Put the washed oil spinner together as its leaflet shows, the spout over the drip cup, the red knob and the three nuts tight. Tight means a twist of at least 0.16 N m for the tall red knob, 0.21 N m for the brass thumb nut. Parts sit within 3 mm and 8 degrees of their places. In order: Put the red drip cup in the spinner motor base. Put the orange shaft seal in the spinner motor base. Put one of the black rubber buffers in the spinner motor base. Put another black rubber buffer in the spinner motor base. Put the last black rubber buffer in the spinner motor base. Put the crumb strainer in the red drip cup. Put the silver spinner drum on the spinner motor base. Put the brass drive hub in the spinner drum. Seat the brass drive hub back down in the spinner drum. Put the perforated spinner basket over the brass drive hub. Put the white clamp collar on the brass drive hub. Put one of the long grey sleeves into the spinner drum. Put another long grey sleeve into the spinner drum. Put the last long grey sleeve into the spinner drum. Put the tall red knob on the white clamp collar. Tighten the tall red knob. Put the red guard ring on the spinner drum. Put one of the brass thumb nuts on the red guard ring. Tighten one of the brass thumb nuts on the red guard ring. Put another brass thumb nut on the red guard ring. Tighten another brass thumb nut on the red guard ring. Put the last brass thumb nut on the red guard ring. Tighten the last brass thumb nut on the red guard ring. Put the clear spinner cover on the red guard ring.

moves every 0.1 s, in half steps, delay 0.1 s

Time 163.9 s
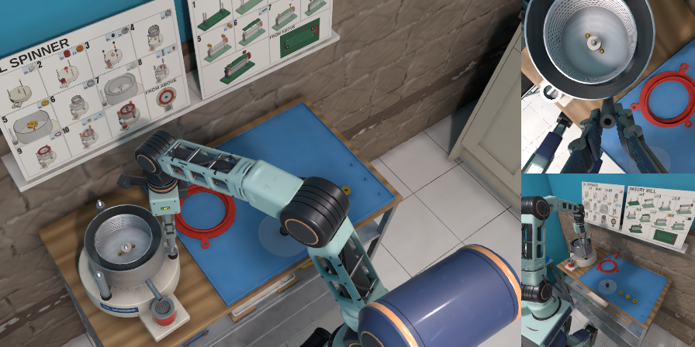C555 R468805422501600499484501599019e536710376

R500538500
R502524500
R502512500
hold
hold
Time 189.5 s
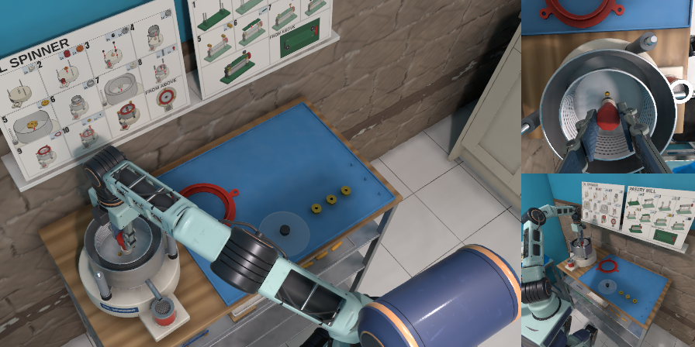C555 R440811419498600500568501427030e508729363

R498498500500568500510
R498498500500538500500
hold
R502502502
R502502502500494498500
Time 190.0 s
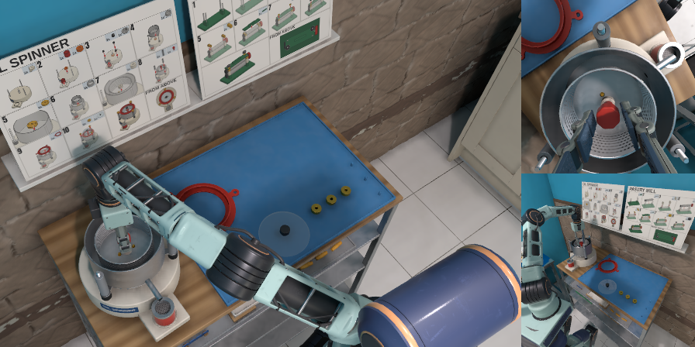C555 R440811419499600500532501405040e507731361

R500500500500474500500
R500500500500448500500
R500498500500422500500e506492508
R500500500500404500500
R500500498500398500500
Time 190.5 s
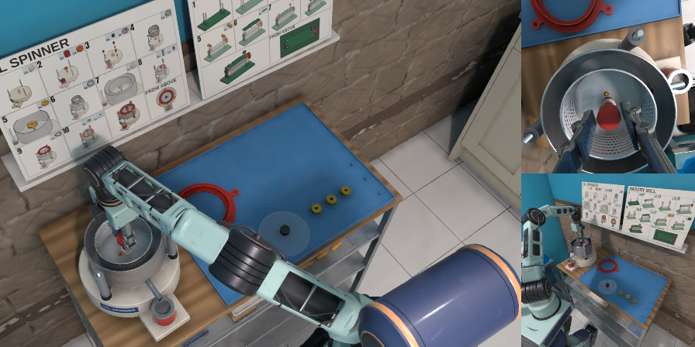C555 R440811419499600501571501429040e508730362

R500500500500396500500
R500500500500394500500
R500500500500392500500
R500500500500396500500
R500500500500396500500e508496516
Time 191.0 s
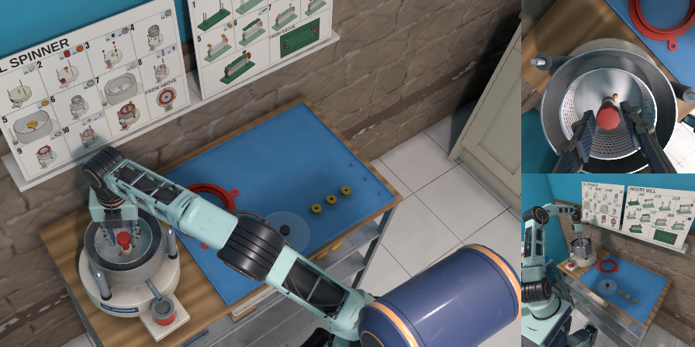C555 R440811419499600500598501519040e511727367

R500500500498394500500
R500500498498396500500
R500498500500396500500
R500498500500396500500
R500500500500396500500
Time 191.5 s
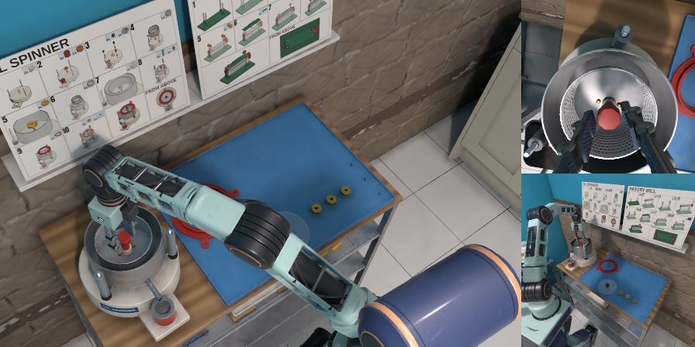C555 R440811419499600500538501592040e514725373

R502500500500394500500
R500500500500394500500e506496512
R500500500500394500500
R500502500500396500500
R500500500500396500500
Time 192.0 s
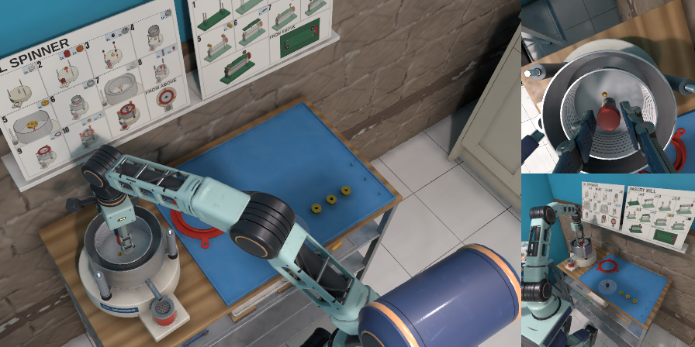C555 R440811419499600500444500583040e516724377

R500498500500398500500
R500500500500394500500
R500500500500394500500
R500500500500398500500
R500500500500412500500
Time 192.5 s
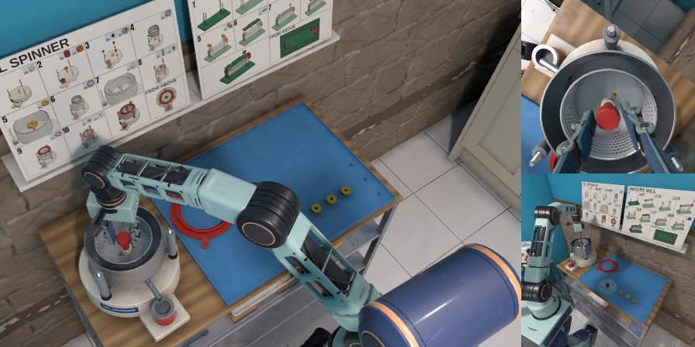C555 R440811419500600500400500500040e519724383

R500500502500432500460
R500500500498462500500
hold
R500500498500498500500
hold
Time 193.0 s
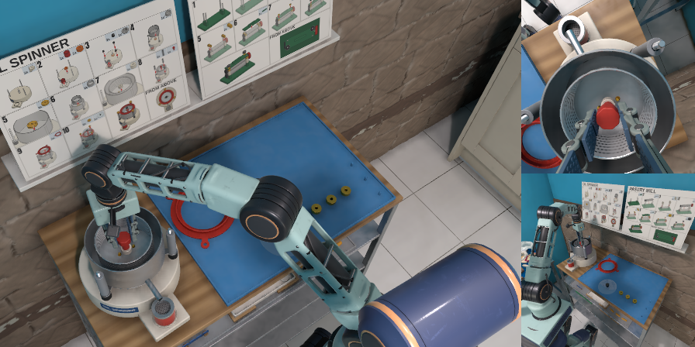C555 R441811419500600500409500460030e520724386

hold
R500500498500528500500
R500500498500558500500e494500484
R500500498500582500500
R500500498500598500500
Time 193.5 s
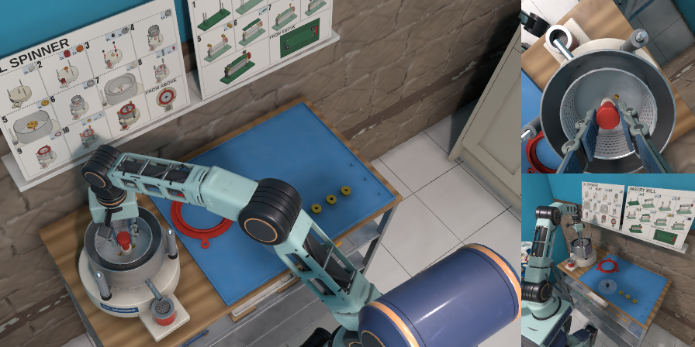C555 R441811419500600500401500487030e519724384

R500500498500606500500
R500500498500606500500
R500500498500606500500
R500500498500610500500
R500500498500610500500
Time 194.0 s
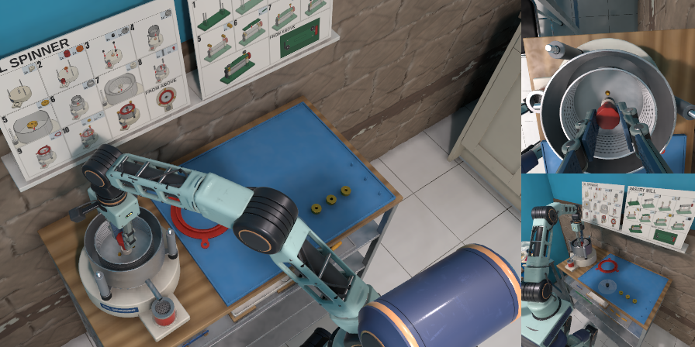C555 R441811419499600500434500575030e517724379

R498500498500608500500e487504474
R498500498500606500500
R498500498500606500500
R498500498500606500500
R498500498500608500500
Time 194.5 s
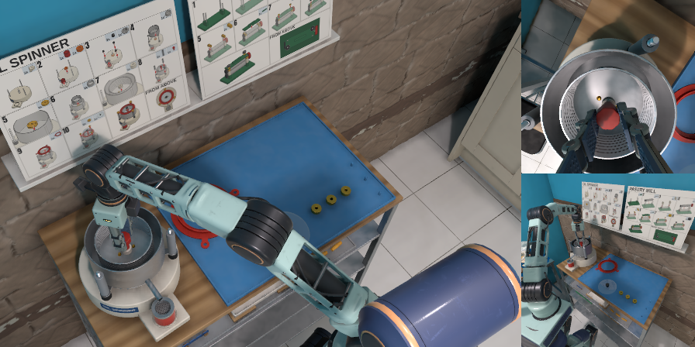C555 R441811419499600500528501596030e515725374

R498500500500606500500
R498500500500608500500
R498500500500608500500
R498500500500610500500
R498500500500610500500e485512476
